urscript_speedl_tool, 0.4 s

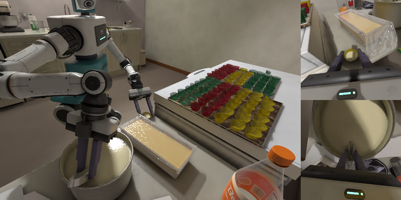R -164 402 256, -15 93 -34, 95 3 -31, 26. L 4 499 654, 33 55 -77, -92 0 -39, 56. Camera 522, 2 52 85, 100 -5 0

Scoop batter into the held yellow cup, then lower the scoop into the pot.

speedl(in_tool([0.001, 0.001, 0.003, 0.02, -0.01, -0.01]), a=5) # right
rq_move(255) # right
speedl(in_tool([0.000, 0.000, 0.000, 0.00, 0.00, 0.00]), a=5) # left
rq_move(143) # left
